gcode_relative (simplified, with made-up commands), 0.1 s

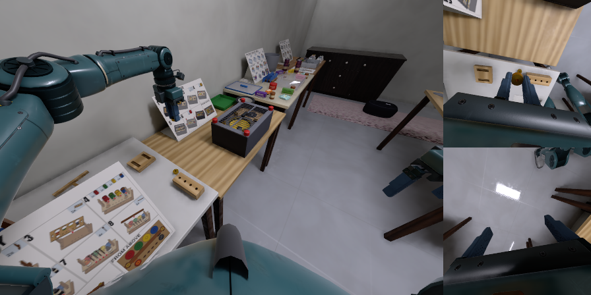R 325 -463 240, 0 0 -100, 0 100 0, 110. L 630 216 253, 0 0 -100, -58 -82 0, 23. Base. Camera 113 3 564, 74 3 -67, 4 -100 0

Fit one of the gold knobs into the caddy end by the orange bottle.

T2 G91 G1 X0.0 Y0.0 Z0.0 A0.0 B0.0 C0.0 S0.3
M100 (base) 0.8 0.4 1.7
